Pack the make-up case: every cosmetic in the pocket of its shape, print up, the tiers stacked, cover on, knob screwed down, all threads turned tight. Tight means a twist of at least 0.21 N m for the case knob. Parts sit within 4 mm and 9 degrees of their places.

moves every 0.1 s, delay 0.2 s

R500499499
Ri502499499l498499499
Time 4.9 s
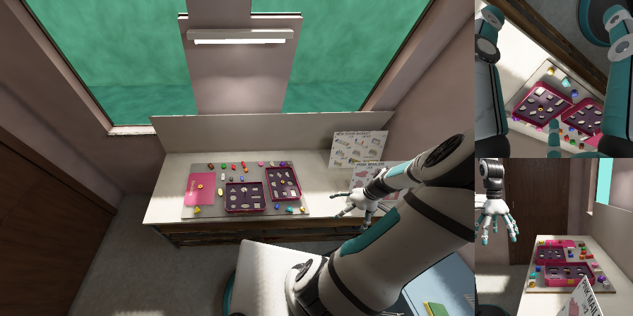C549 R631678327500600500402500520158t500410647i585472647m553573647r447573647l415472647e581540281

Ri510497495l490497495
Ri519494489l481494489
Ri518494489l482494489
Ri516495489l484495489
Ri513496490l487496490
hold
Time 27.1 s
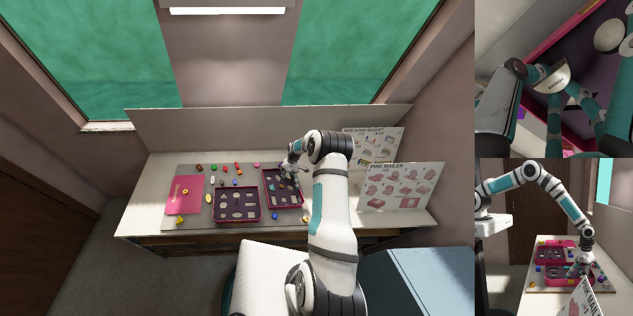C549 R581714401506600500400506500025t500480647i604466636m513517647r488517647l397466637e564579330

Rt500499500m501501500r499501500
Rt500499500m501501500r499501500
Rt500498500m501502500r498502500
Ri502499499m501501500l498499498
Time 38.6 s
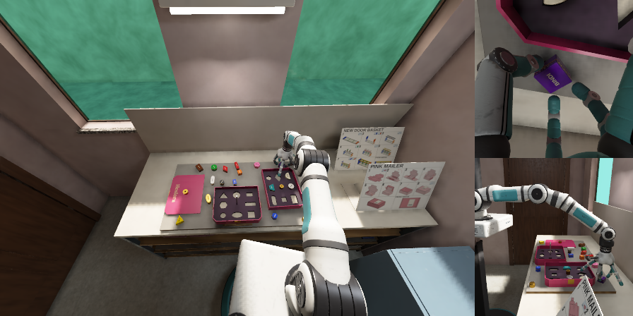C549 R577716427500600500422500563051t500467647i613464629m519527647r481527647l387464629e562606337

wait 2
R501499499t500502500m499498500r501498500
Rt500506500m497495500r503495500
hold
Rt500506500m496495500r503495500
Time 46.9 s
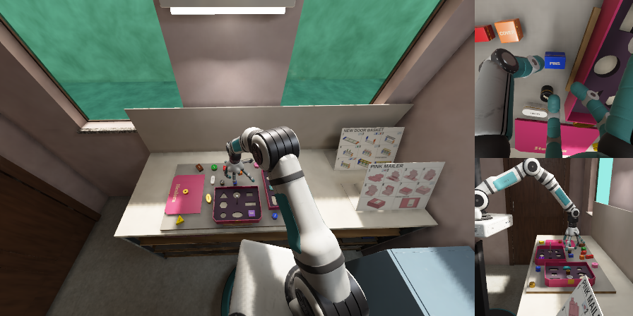C549 R495702392500600500429500430047t500468647i612464629m518525647r482526647l388464630e522570321

R501499498500542500500
R501499499500541500500
R501499499500541500500
R501498498500542501500
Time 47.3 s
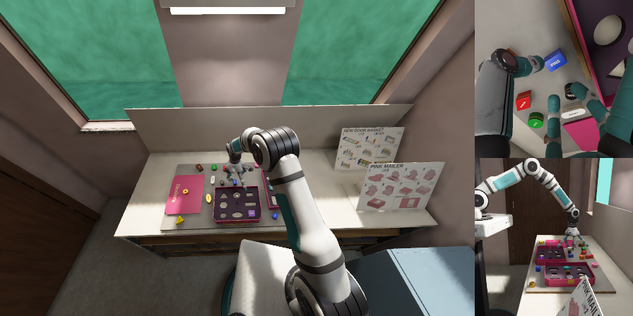C549 R495702392500600500401500487047t500468647i612464629m518525647r482526647l388464630e522570321

R501498498500542501500
R501499498500541500500
R501500498500538500500
R501499498500533500500
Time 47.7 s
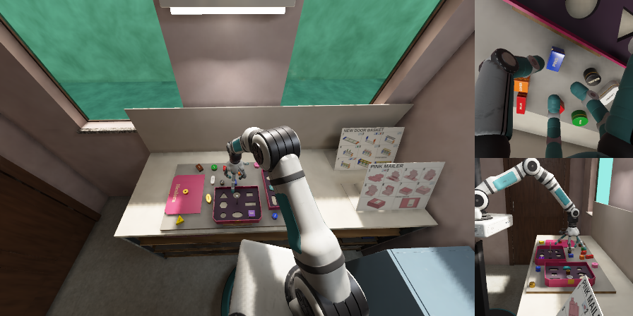C549 R495701392500600500413500549047t500468647i612464629m518525647r482526647l388464630e522569321

R501499499500522500500
R501499499500512500500
hold
R501499499500501500500
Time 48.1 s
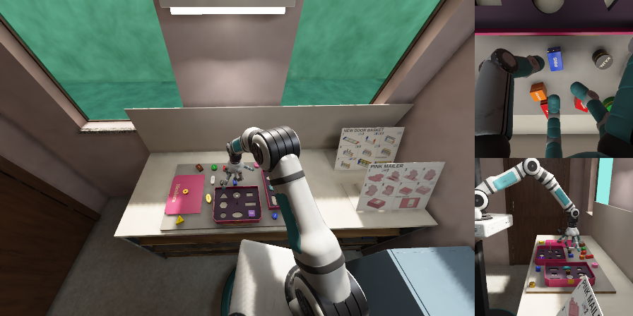C549 R495702391500600500442500582047t500468647i612464629m518525647r482526647l388464630e522569321

hold
hold
R501505499
R501513499
R501519499
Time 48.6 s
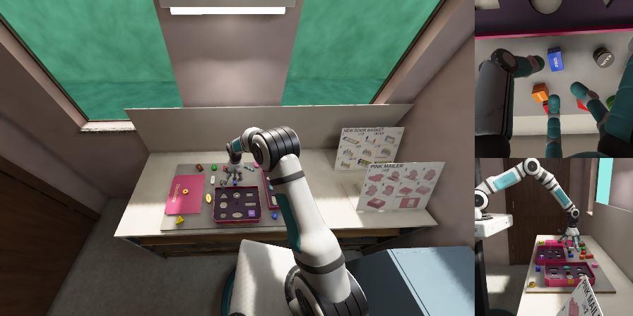C549 R495702391500600500443500582047t500468647i612464629m518525647r482526647l388464630e522570321

R501521500
R501521500
R501519499
R500513499
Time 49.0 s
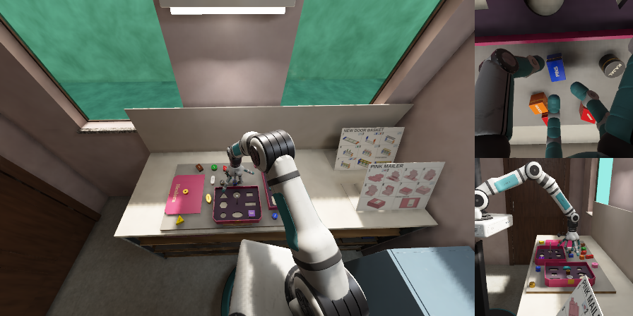C549 R495712392500600500443500582047t500468647i612464629m518525647r482526647l388464630e521576325

R500507499
R501503498
hold
hold
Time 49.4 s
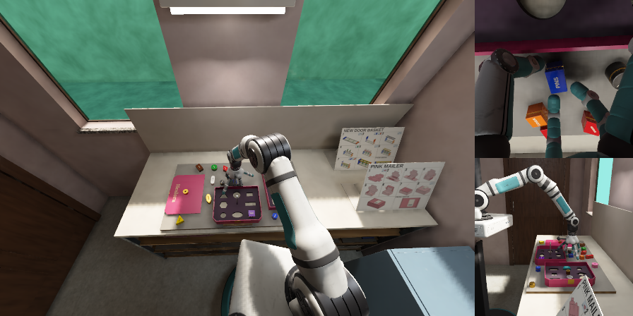C549 R495717392500600500443500582047t500468647i612464629m518525647r482526647l388464630e520579326

hold
R500499499t500505500m498497500r502497500l499499499
R500500499t500506500m497495500r503495500
Rt500506500m497495500r503495500
R501499499t500506500m496495500r503495500l499500499
Rt500506500m496495500r504495500
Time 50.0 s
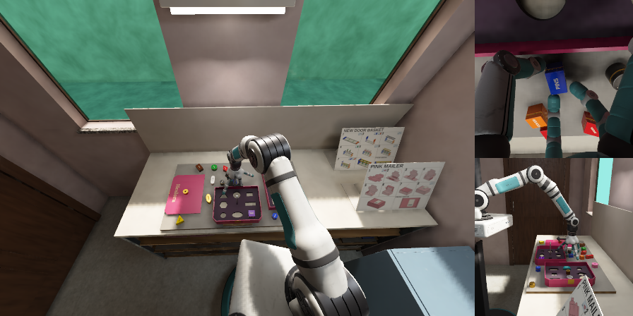C549 R495717392500600500443500582042t500471647i612464629m517524647r483524647l388463630e520580326

Rt500502499m499499499r501499499
Rt500504498i499500502m498497498r502497498l501500500
R501497499t500504497i498501503l502500501
R501486499i496501504l502501502
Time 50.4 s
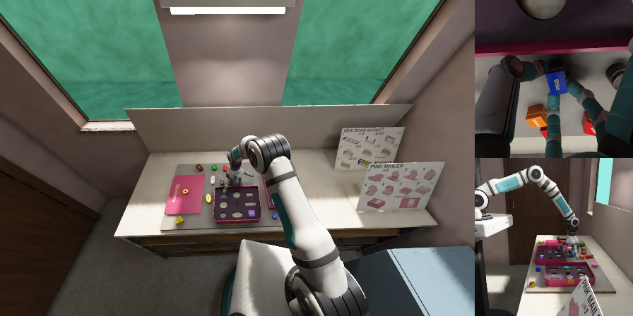C549 R495717392500600500443500582035t500475648i612464629m515520648r485521648l389464631e520580326

R501473498i494502505
R504459496500495500500i497501503l499500499
R507451492500487500500
R514453486500476500500
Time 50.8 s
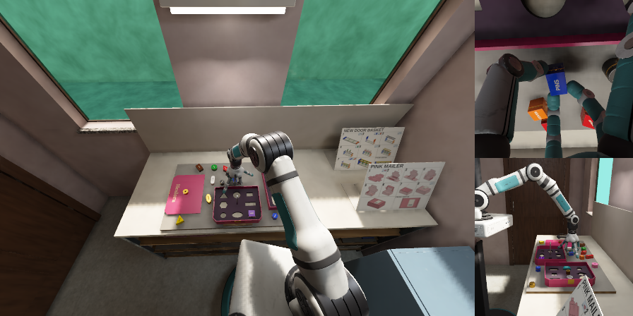C549 R495711391500600500443500582035t500475647i608465634m515520647r485521647l393465634e521575324

R520463481500465500500
R523479478500460500500
R524493476500458500500
R523502476500456499500
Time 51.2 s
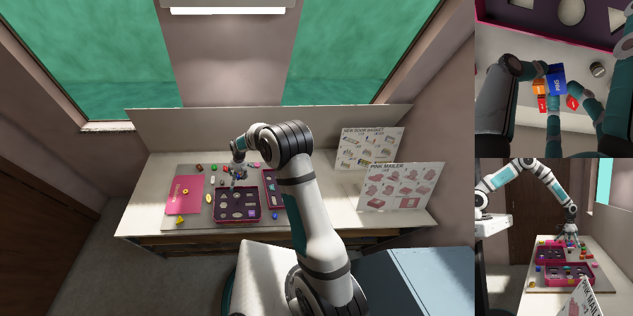C549 R501692386500600501418499557035t500475647i607465634m515520647r485521647l395466636e526560315

R523508477500457499500
R522520478499460500500
R520529480499465500500
R514525486500476499500
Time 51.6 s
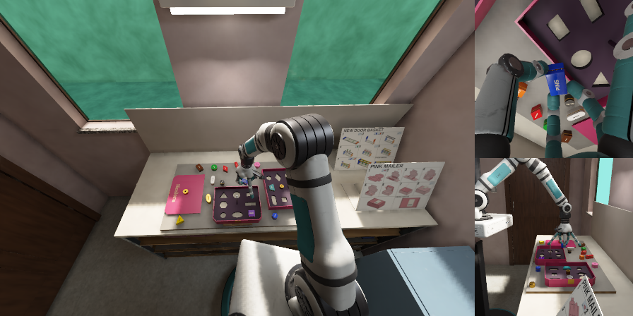C549 R511693376500600501400500495035t500475647i607465634m515520647r485521647l395466636e531553311

R507515492501487500500
R503506496500495500500
hold
hold
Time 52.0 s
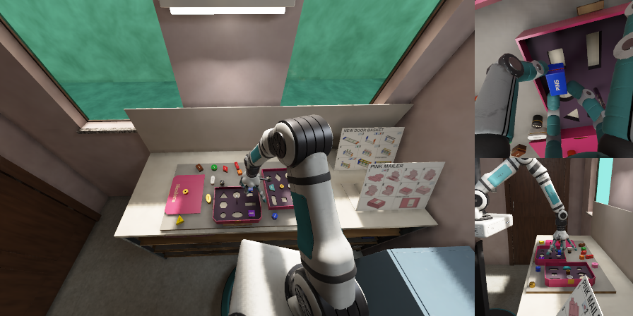C549 R517703370500600500409500458035t500475647i607465634m515520647r485521647l395466636e532556314

hold
R501503499501498500500
R501508499501495500500
R501511498500496500500
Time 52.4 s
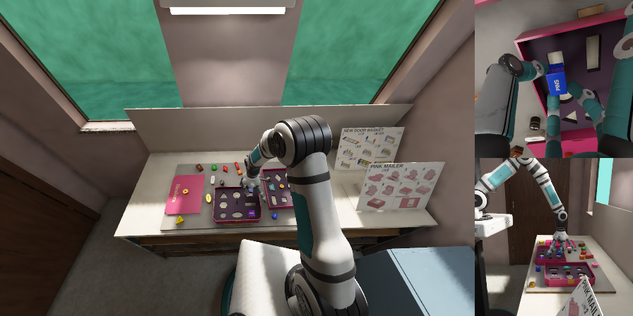C549 R517704370500600500410500457035t500475647i607465634m515520647r485521647l395466636e532556314

R501513499500498500500
R501513499500499500500t500503499r503497498
R501511499
R501509499
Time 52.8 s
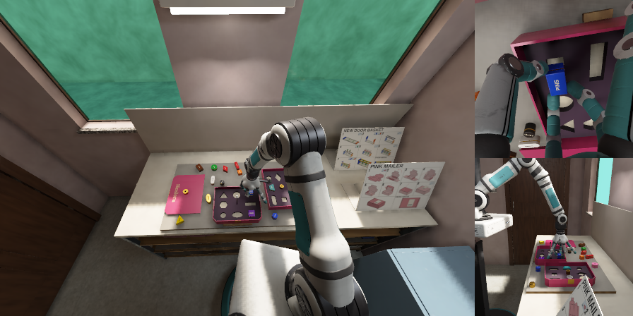C549 R517709370500600500412500452035t500475647i607465634m515520647r485521647l395466636e531560317

R501507499
R500505499
R500503499
hold
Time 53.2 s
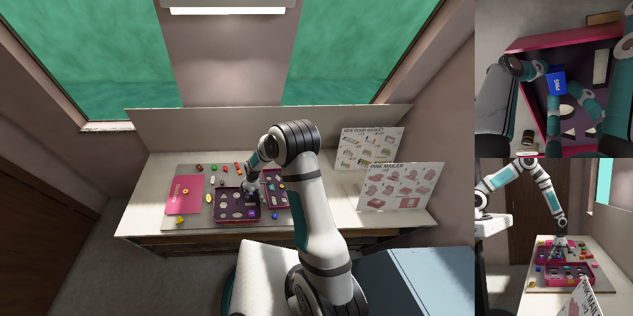C549 R517714370500600500412500452034t500475647i607465634m515520647r485520647l395466636e531563319

R501499499
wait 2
Rt500502499m499499499r501499499l498499499
R501500499t500501500i501500500m500499500r500499500l499500500
Rt500499500m500501500r500501500
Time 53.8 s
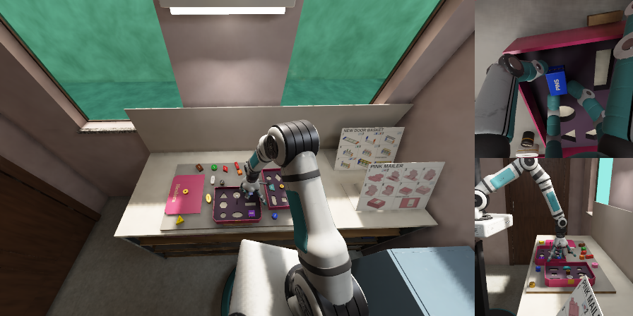C549 R517714370500600500412500452035t500475647i607465634m515520647r485520647l395466636e530563320

Rt500499500m501501500r500501500
Rt500498500i500499500r499501500l501500501
R500497499m501502500r499501500
R500489499t500496500m502503500r498502500
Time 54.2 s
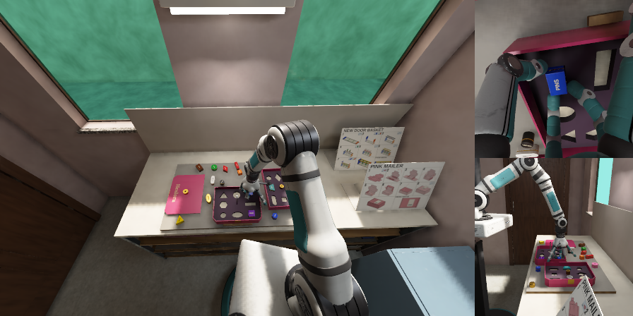C549 R517714370500600500412500452037t500473647i608465634m516521647r484522647l396466637e530564320

R500480502t500497500i502500499r499502500l496499497
R496470511500501501500t500499500i504499497l494498495
R492466522500503501500i504499496l494498495
R487477536500505500500i504499496l495498496
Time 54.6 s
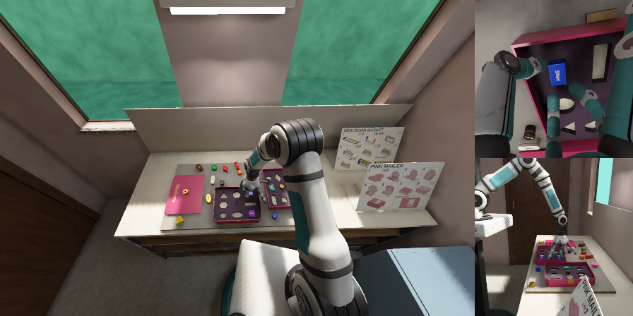C549 R517709371500600500412500452043t500470647i608465634m517523647r483523647l394466636e531561318

R482491547500506500500m499500500l496499496
R479498553500506500500
R480499553500506500500l497499497
R482499548501506500500
